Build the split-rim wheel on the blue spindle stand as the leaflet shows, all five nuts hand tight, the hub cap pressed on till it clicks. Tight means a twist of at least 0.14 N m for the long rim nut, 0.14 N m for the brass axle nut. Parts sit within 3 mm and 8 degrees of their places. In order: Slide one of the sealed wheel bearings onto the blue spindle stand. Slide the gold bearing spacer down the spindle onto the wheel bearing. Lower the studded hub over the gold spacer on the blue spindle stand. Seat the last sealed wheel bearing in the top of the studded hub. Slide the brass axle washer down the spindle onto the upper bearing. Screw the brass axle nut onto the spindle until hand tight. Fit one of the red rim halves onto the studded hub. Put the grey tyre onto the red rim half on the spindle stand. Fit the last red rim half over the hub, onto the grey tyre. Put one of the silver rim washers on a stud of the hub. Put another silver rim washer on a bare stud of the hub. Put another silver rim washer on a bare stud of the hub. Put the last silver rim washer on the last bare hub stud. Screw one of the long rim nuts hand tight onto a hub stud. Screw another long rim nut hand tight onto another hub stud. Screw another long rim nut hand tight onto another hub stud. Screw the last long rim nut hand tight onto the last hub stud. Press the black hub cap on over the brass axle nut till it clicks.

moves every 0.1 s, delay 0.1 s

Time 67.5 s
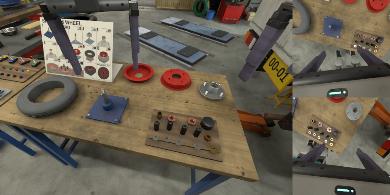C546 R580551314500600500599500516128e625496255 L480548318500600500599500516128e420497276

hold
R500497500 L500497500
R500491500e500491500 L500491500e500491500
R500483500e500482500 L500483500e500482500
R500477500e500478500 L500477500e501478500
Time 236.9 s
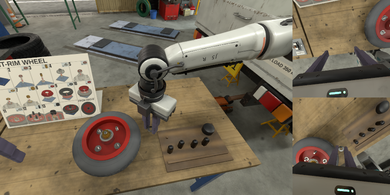C546 R505605309501600499580499440023e578523308 L404594278500600500599500517104e367534213

R449496512
R455497511
R463498509
R472499508
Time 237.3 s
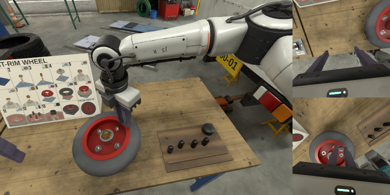C546 R482603314501600499580499440023e556524309 L404595278500600500599500517104e367534213

R486500505
R497500503
hold
hold
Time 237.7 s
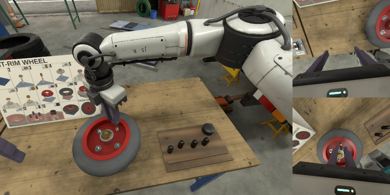C546 R475603316500600500580500440023e548525308 L404595278500600500599500517104e367534213

R500501500
hold
hold
hold
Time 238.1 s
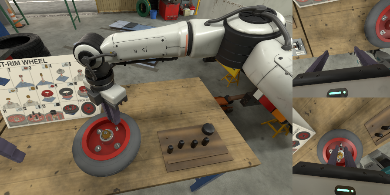C546 R475603317500600500580500440023e548525308 L404594278500600500599500517104e367534213

hold
R500511500
R499520500
R499522500
R500519501
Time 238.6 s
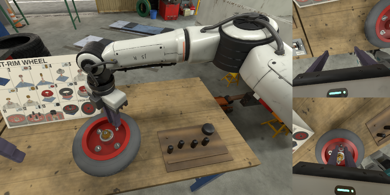C546 R474608316500600500580500440023e548528308 L404594278500600500599500517104e367534213

R500514500
R500509500
R500507500
R500506500
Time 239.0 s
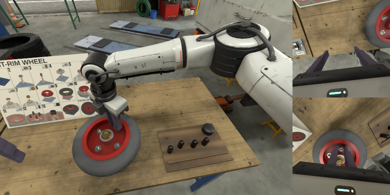C546 R475614316500600500580500440023e547531308 L404594278500600500599500517104e367534213

R500507500
R500507500
R500507500
R500507500
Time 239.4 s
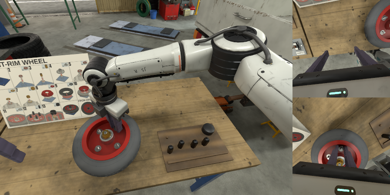C546 R475617317500600500580500440023e547533308 L404594278500600500599500517104e367534213

R500506500
R500504500
hold
hold
R500501500500500500510
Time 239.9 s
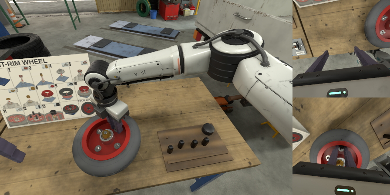C546 R475619317500600500580500440023e547534309 L404595278500600500599500517104e367534213

R500501500500500500508
hold
hold
hold
hold
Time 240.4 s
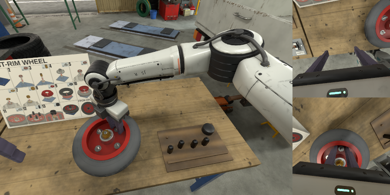C546 R474619317500600500580500440031e547534309 L404594278500600500599500517104e367534213

R500495500
R500485500
R502474499500499500500
R505466498500498500500
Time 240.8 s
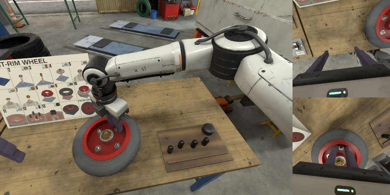C546 R475615316500600500580500440031e547533308 L404595278500600500599500517104e367534213

R518468495500494500503e520478501
R538479489500487500500e538480502
R552492485500483500500e552490502
R557502483499482500500
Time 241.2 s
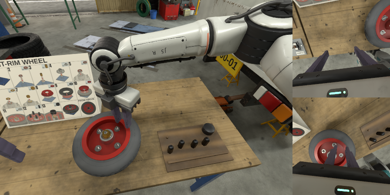C546 R486603313500600501588501452034e558524309 L404594278500600500599500517104e367534213

R556511483499481499500
R555518483499481499500
R552520484499482499500
R548520486499483499500
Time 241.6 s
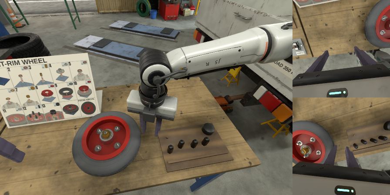C546 R511608305499600501598501479034e582525307 L404594278501600500599499517104e367534213

R540517488500486499500e533507488
R531514490500489499500e525504489
R520509493499493499500e517501492
R509504497499497499500e506500497
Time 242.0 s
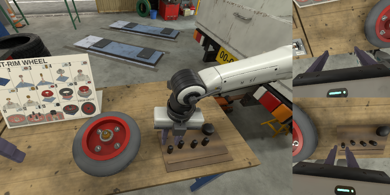C546 R527615300499600501600501499034e599529302 L404595278500600500599500517104e367534213

R502500500
hold
hold
hold
hold
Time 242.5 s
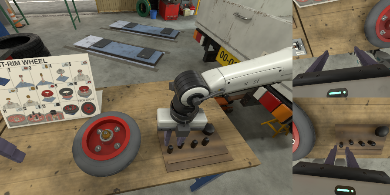C546 R528616300500600500600500500034e600529301 L404595278500600500599500517104e367534213

R500499500
hold
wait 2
R500509500
R500518500500501500500
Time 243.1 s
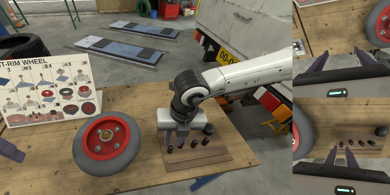C546 R528616300500600500600500500034e600529301 L404595278500600500599500517104e367534213

R500522500
R500521500
R500517499
R500512499
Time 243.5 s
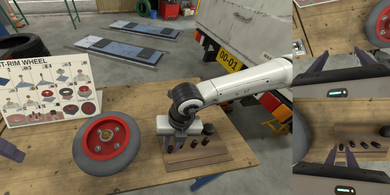C546 R528625300500600500600500499034e599533302 L404595278500600500599500517104e367534213

R500506500
hold
hold
R500500500500500500475
hold
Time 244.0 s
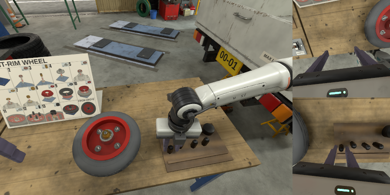C546 R528628300500600500600500499034e599535302 L404595278500600500599500517104e367534213

hold
hold
hold
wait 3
R500490500
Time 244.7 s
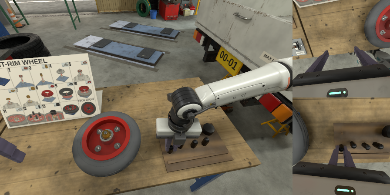C546 R528628300500600500600500499018e599535302 L404595278500600500599500517104e367534213

R499478500
R497467501500497500500
R491460503500493500500
R475461508500482500500
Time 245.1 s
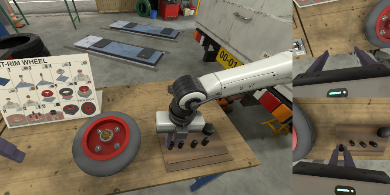C546 R527617300500600500600500503018e600531301 L404595278500600500599500517104e367534213

R460465512500471499500
R451469515500466499500e453483514
R447472516500464500500e450487511
R445477516500464501500e449492508
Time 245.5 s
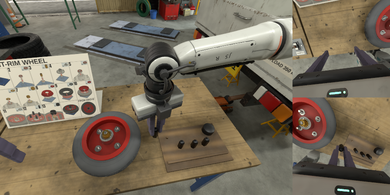C546 R509601306501600500589499545018e585523306 L404595278500600500599500517104e367534213

R444483516500465501500
R447489516501468501500
R452495515501471501500
R461499513501476501500
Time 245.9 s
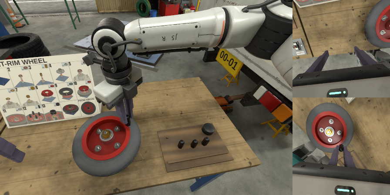C546 R485594313501600499555500583018e562521309 L404594278500600500599500517104e367534213

R471499510501482501500
R484500505501490501500
hold
hold
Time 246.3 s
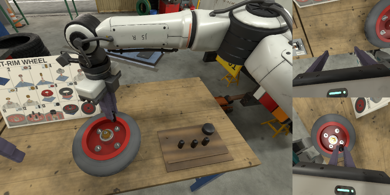C546 R474594316500600500535500594018e549523308 L404594278500600500599500517104e367534213

R501500501
hold
hold
R500510501
R500520502
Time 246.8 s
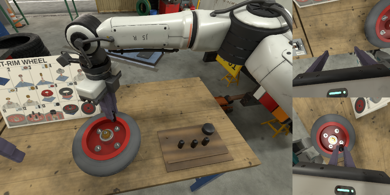C546 R475594316500600500535500594018e549523308 L404594278500600500599500517104e367534213

R500523501
R500520500
R500515500
R500510500
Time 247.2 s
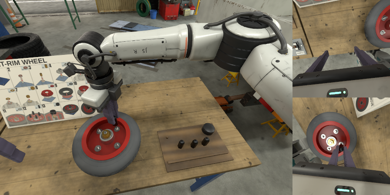C546 R475603317500600500535500594018e549528308 L404594278500600500599500517104e367534213

R500507500
R500506500
R500505500
R500505500
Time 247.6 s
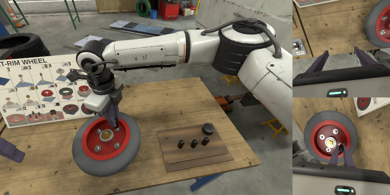C546 R475607317500600500535500594018e548530309 L404594278500600500599500517104e367534213

R500507500
R500506500500504500500
R500503501500523500500
R500501501500544500500
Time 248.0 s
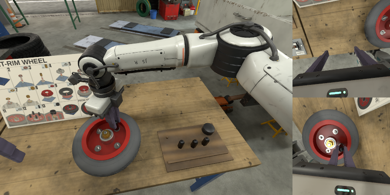C546 R475610316500600500538500593018e548532309 L404594278500600500599500517104e367534213

R500501501500553500500
R500500501501554500500e499492499
R500500501501554500500
R500501501501554500500
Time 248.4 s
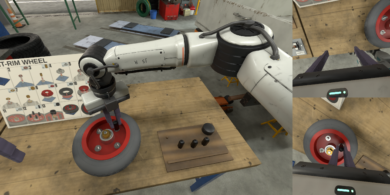C546 R475610316500600500590500543018e548530309 L404594278500600500599500517104e367534213

R500501501500554500500
R500501501500555500500
R500500501501555500500
R500500501501554500500
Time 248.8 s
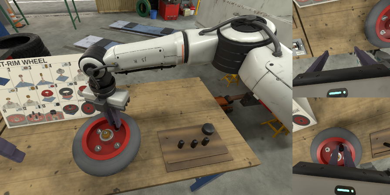C546 R474610317500600499593500462018e548529308 L404594278500600500599500517104e367534213

R501501501501554500500e499493499
R501501501501554500500
R500500501501554500500
R500500501500555500500
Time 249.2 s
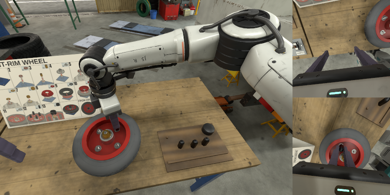C546 R475610317500600500534500406018e547526308 L404594278500600500599500517104e367534213

R500501501500555500500e497492498
R500500501501554500500
R500500500501554499500
R500500501501554500500
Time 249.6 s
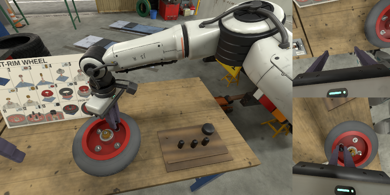C546 R474610317500600500453499412018e547523307 L404594278500600500599500517104e367534213

R500501501500555500500
R500501501500555500500
R500500500501554500500
R500500500501554499500e494488495
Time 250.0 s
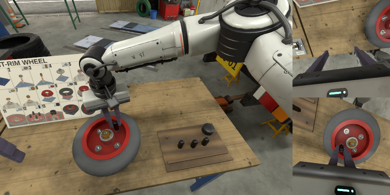C546 R474610317500600499403499476018e546521306 L404594278500600500599500517104e367534213

R500500501500554500500
R500500501500554500500
R500500501500554500500
R500500501501553500500
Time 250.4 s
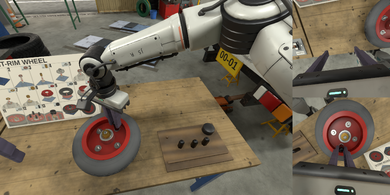C546 R475610317500600500416500555018e544516305 L404594278500600500599500517104e367534213

R500500501501547500500
R500500501500537500500
R500500501500520500500
R500500501501506500500
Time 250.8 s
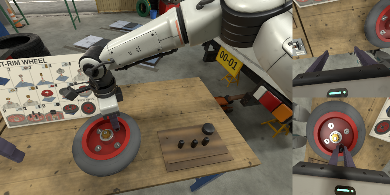C546 R475610317500600500472500596018e542512303 L404594278500600500599500517104e367534213

hold
R500500501500500500500
hold
hold
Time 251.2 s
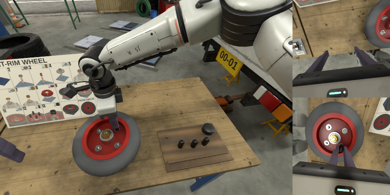C546 R475610317500600500478500597018e542512303 L404594278500600500599500517104e367534213

R500500501501500500510
R500501501500500500509
hold
hold
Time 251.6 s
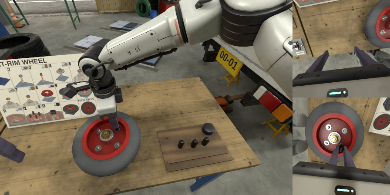C546 R475610317500600500478500597018e542512303 L404594278500600500599500517104e367534213

hold
hold
R500500499501496500500
R500499499500476500500
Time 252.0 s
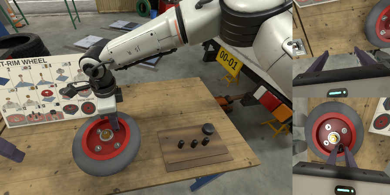C546 R475610317500600500478500597027e542512303 L404594278500600500599500517104e367534213

R500499499500456500500
R500500500500448500500
R500501500500446500500
R500501500500445500500
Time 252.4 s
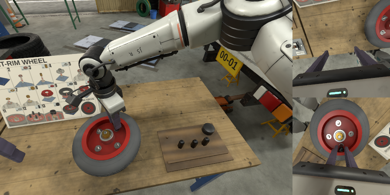C546 R475610317500600500429500571027e543515304 L404594278500600500599500517104e367534213

R500500500500446500500
R500500500500446500500e502505502
R500500500500446500500
R500500500500446500500
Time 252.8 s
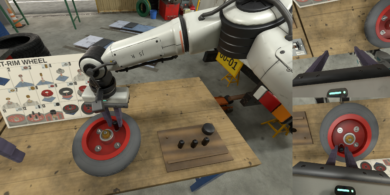C546 R475610317500600500400500495027e545519306 L404594278500600500599500517104e367534213

R500500500500445500500
R500500500500445500500
R500500500500446500500
R500500500500446500500
